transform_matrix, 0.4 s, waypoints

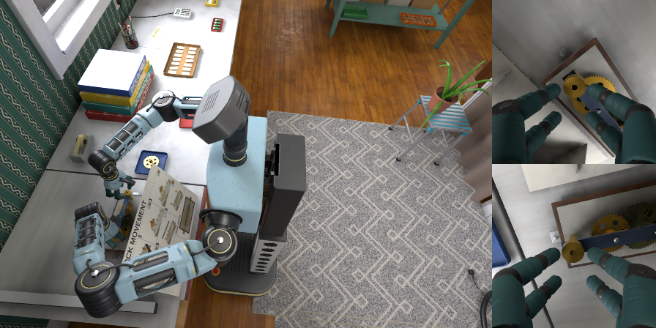R 542 -37 102, 0 0 -100, 19 98 0, 29, tips 19 -22 131, 19 23 131, -19 23 131, -19 -23 131. L 509 154 102, 0 0 -100, 79 -62 0, 29, tips 19 23 131, 19 -22 131, -19 -22 131, -19 22 131. Base. Camera 59 430 1166, -1 -53 -85, -99 -9 7
right matrix: -0.983 0.186 -0.004 0.542 0.186 0.983 -0.001 -0.037 0.003 -0.002 -1.000 0.102; gripper: 0.029; thumb: 0.019 -0.022 0.131; index: 0.019 0.023 0.131; middle: -0.019 0.023 0.131; ring: -0.019 -0.023 0.131
left matrix: 0.618 0.786 -0.003 0.509 0.786 -0.618 -0.001 0.154 -0.002 -0.001 -1.000 0.102; gripper: 0.029; thumb: 0.019 0.023 0.131; index: 0.019 -0.022 0.131; middle: -0.019 -0.022 0.131; ring: -0.019 0.022 0.131
base: 0.000 0.000 0.000

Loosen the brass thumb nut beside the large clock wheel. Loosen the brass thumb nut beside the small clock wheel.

right matrix: -0.980 0.198 0.004 0.542 0.198 0.980 -0.003 -0.039 -0.004 -0.002 -1.000 0.094; gripper: 0.030; thumb: 0.019 -0.023 0.131; index: 0.019 0.023 0.132; middle: -0.019 0.023 0.132
left matrix: 0.618 0.786 0.000 0.509 0.786 -0.618 0.000 0.154 0.000 0.000 -1.000 0.092; thumb: 0.019 0.023 0.132; index: 0.019 -0.023 0.131; middle: -0.019 -0.023 0.131; ring: -0.019 0.023 0.131
base: 0.001 0.000 0.000
